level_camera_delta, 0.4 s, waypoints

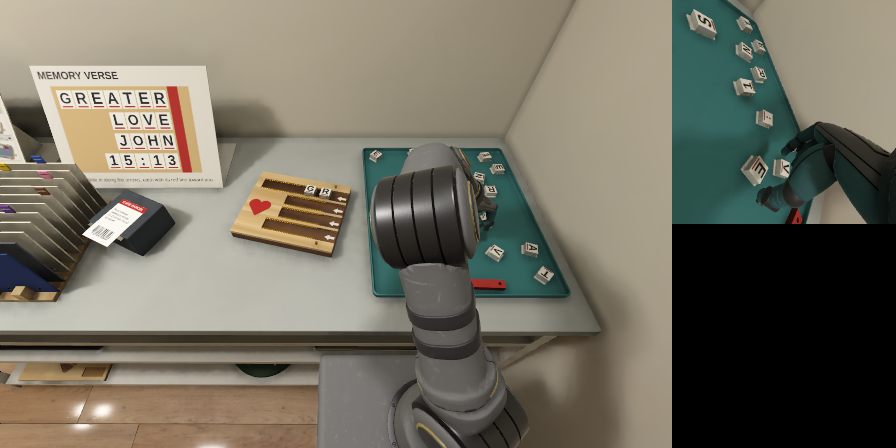R 314 576 423, 7 97 -23, 96 -1 28, 34, tips 13 7 105, 12 70 106, 5 36 62. Base. Head 0 53. Camera 633, 0 79 61, 100 0 0

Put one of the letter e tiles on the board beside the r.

R503525501500499501495t500504500i500497500m500500499
